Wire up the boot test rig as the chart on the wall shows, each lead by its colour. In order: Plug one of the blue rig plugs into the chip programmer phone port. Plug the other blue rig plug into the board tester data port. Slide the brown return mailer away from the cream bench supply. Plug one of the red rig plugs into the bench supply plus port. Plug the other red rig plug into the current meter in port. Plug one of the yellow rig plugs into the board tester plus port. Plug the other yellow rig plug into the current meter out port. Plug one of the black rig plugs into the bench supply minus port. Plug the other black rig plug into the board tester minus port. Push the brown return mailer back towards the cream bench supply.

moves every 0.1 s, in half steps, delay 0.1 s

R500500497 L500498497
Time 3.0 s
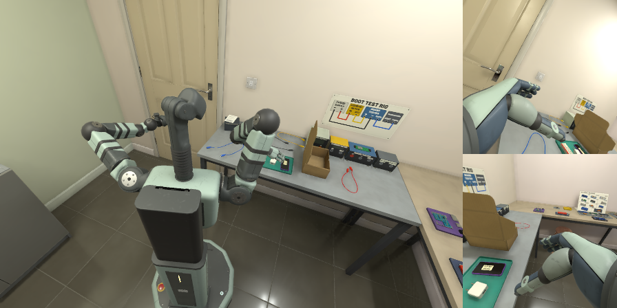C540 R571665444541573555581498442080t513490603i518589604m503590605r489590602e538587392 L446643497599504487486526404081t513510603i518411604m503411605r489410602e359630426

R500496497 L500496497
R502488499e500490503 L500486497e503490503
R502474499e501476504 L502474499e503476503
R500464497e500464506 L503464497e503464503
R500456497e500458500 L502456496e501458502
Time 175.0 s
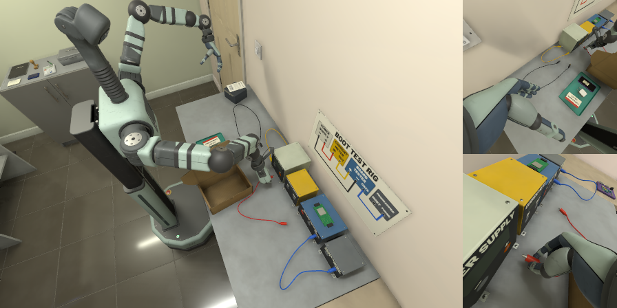C553 R528746389530588536520531407002t513528605i513549606m506537554r491535548e479655357 L461665514458567439418443494081t513510603i518411604m503411605r489410602e395595516

R508500502504498490500e498508494
R508500502504498490500e498508494
R508500502504500490500
R508500502504500490500
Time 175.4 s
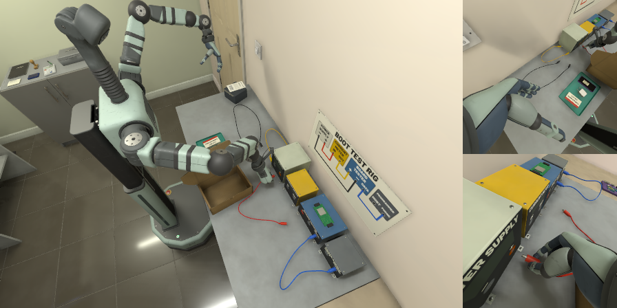C553 R530746390535585539523532408002t512528605i513549606m506537554r491535548e479656355 L461665514458567439418443494081t513510603i518411604m503411605r489410602e395595516

R508500502502498490500
R508498502502498490500
R508498502504498492500
R510500502504498494500
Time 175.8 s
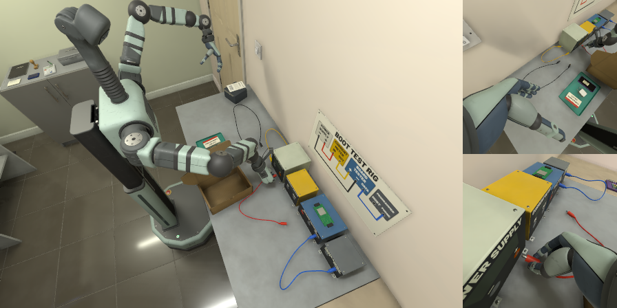C553 R533746390540582541526533409002t512528605i513549606m506537554r491535548e478656354 L461665514458567439418443494081t513510603i518411604m503411605r489410602e395595516

R510500502502498494500
R508498504
R508498504
R506498504
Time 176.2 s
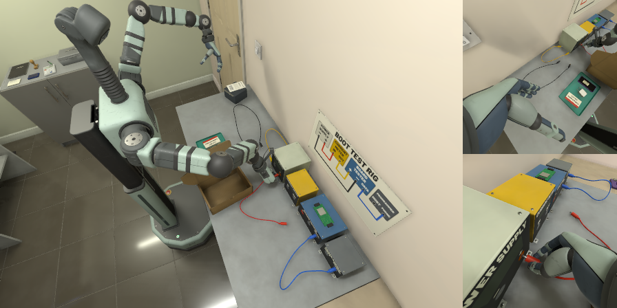C553 R535746391542580542528533410002t512528604i513549606m506537554r491535548e478657355 L461665514458567439418443494081t513510603i518411604m503411605r489410602e395595516

R506498506
hold
hold
R498498500t504508498i501492498r500501499
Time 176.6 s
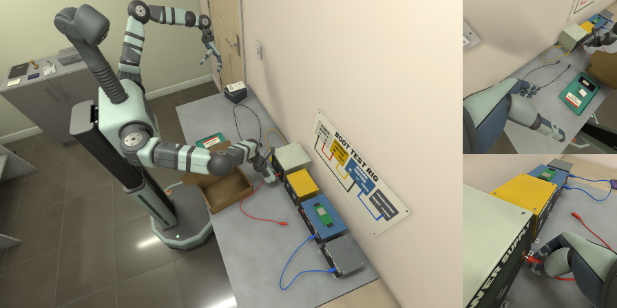C553 R535747391542581542528533410001t510529604i513549606m506537554r492535548e478657356 L461664514458567440418443494081t513510603i518411604m503411605r489410602e395595516

hold
hold
hold
hold
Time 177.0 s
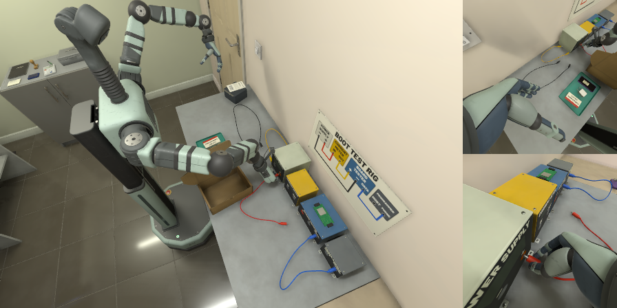C553 R535747391542580542528533410001t511529604i513549606m506537554r491536547e478657356 L461665514458567439418443494081t513510603i518411604m503411605r489410602e395595516

hold
R502496500t504511496i502488495
R506496500t505516494i503483493
R510496502t505517494m500501499
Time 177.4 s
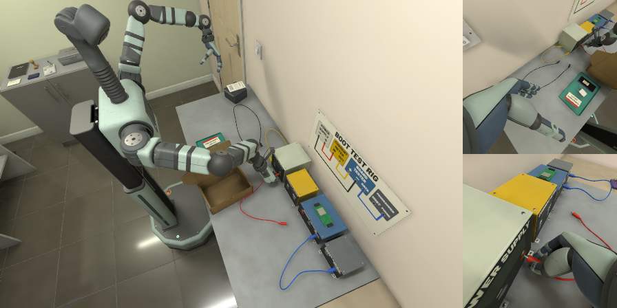C553 R535746391542581542528533410001t511529604i513549606m506537554r491536547e478657356 L461665514458567439418443494081t513510603i518411604m503411605r489410602e395595516

Ri503483493
Rt507517494
hold
hold
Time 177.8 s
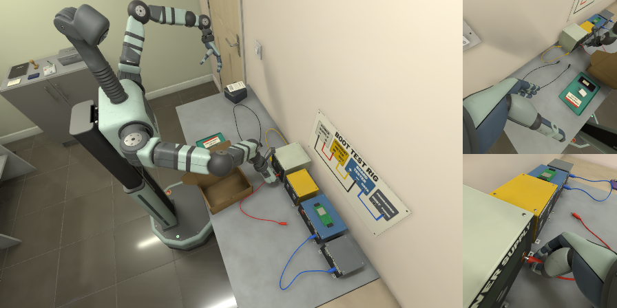C553 R536747391541581542528533410001t510530604i513549606m506538553r491536547e478657356 L461664514458567440418443494081t513510603i518411604m503411605r489410602e395595516

R506496506t509522491i505477490
R510496508t509526488i505473486
R512496510t510527488i506473486
R516496514i506472485
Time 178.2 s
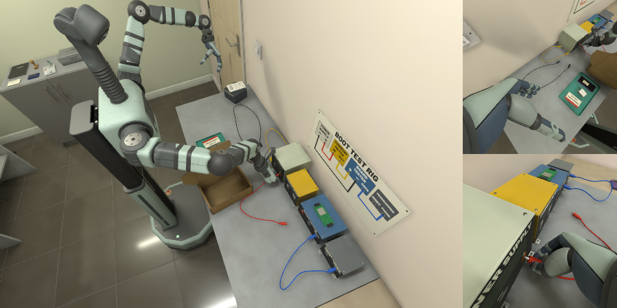C553 R536747391541581542528532410000t508531603i513549606m506538553r491536547e479657357 L461664514458567440418443494081t513510603i518411604m503411605r489410602e395595516

R518494516t511525488
R518494518
R518494518
R516494518t508524489
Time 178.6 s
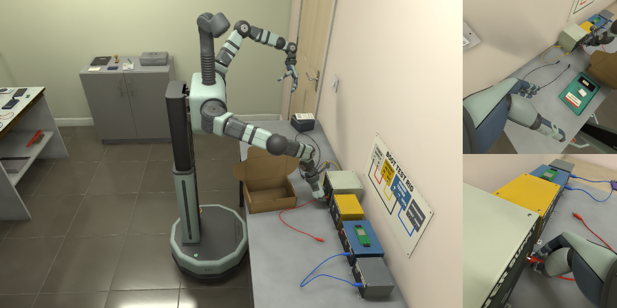C537 R610777525552581527498532405000t507532603i513549606m506538553r491536547e544688512 L574695665441568455420443519081t513510603i518411604m503411605r489410602e512626688

hold
hold
hold
R501500502500500500500
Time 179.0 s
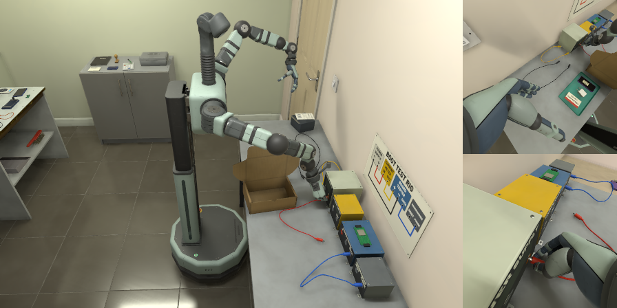C537 R610777525552581526498532405000t504533602i513549606m506538553r491536547e544688512 L574695665441567455420443519081t513510603i518411604m503411605r489410602e512626688

hold
hold
hold
hold
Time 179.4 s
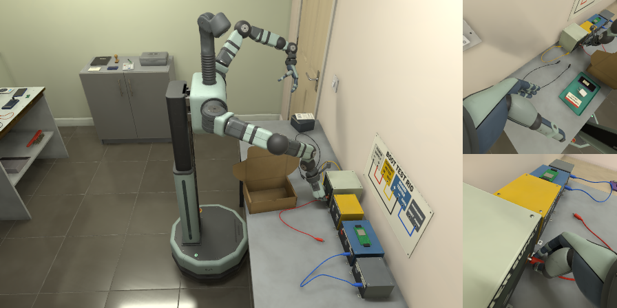C537 R610777525551582526498532405000t504533603i513549606m506538553r491536547e544688512 L574695665441567455420443519081t513510603i518411604m503411605r489410602e512626688

R498498501500500500500
hold
R500500500t512524489
hold
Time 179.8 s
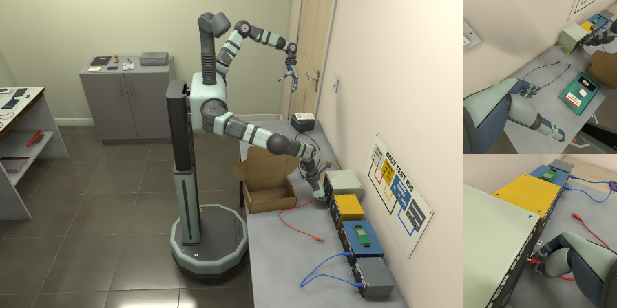C537 R610777525551582526497532405000t505532603i513548606m506538553r491536547e544688512 L575695665441567455420443519081t513510603i518411604m503411605r489410602e512625688

R498498501
hold
hold
hold
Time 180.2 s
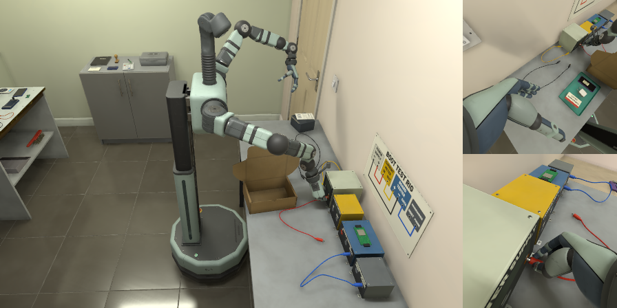C537 R609777525551582526498532405000t506532603i514548606m506538553r491536547e543687511 L575695665441567455420443519081t513510603i518411604m503411605r489410602e512625688

Rt509521491i504477489
Rt504509497i502490496
Rt500499500i499500500
Ri499500500
Ri499500500
Rt501500500i500500499
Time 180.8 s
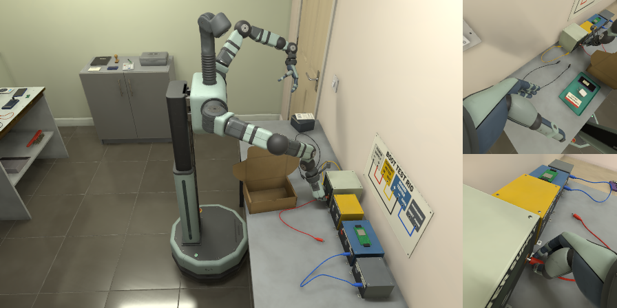C537 R610777525551582526498532405001t504530603i513550606m506538553r491536547e543687511 L575695665441567455420443519081t513510603i518411604m503411605r489410602e512625688

Rt501498500i500502499
Rt503494500i500506499m500500502r500499502
Rt506490500i499509499m500498503r500499504
Rt506492501i499507500m499499506r500499504
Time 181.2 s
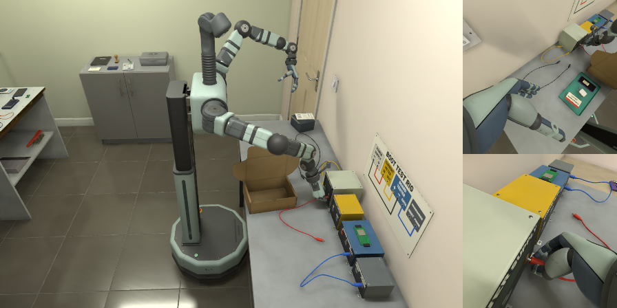C537 R610777525551582526498532405006t506527603i513554605m506538554r492535548e543687511 L575695665441567455420443519081t513510603i518411604m503411605r489410602e512625688

Rt505496501i500503500r500499505
Rm500500505r500499504
Ri500499500m500500504r500499503
Rr500500502
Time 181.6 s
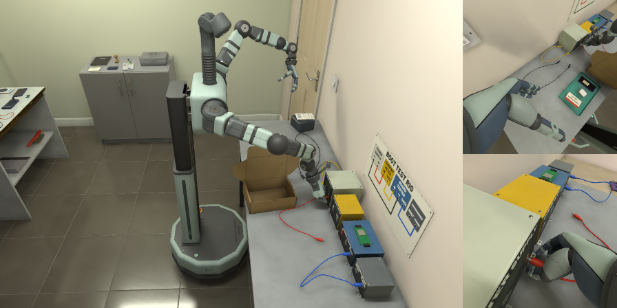C537 R610777525551582526498532405014t512521604i513559605m505536560r492534554e543687511 L575695665441567455420443519081t513510603i518411604m503411605r489410602e512625688

Rm500500502
R502496506501500498500
R507492510503498497500
R499488511501496498500
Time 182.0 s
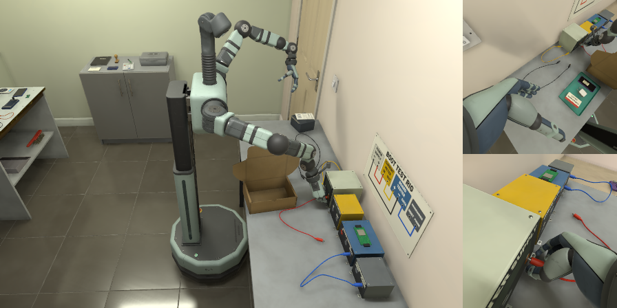C537 R610777526552581527498532405014t512521604i513558605m505536562r492534555e544687512 L575695665441567455420443519081t513510603i518411604m503411605r489410602e512625688

R485484505499494498500
R473484500500494500500
R470484499501494502500
R476488497
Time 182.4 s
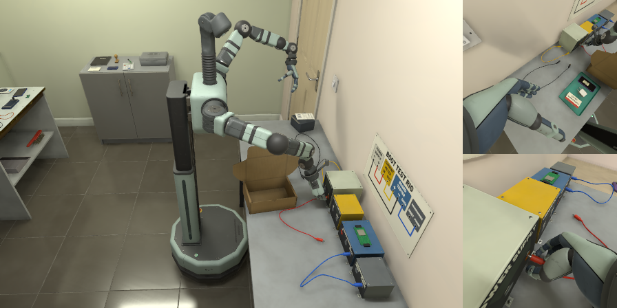C537 R607774527551581529502533406014t512521604i513558605m505536562r492534555e542685508 L575695665441567455420443519081t513510603i518411604m503411605r489410602e512625688

R483490499500496500500
hold
hold
R498498501
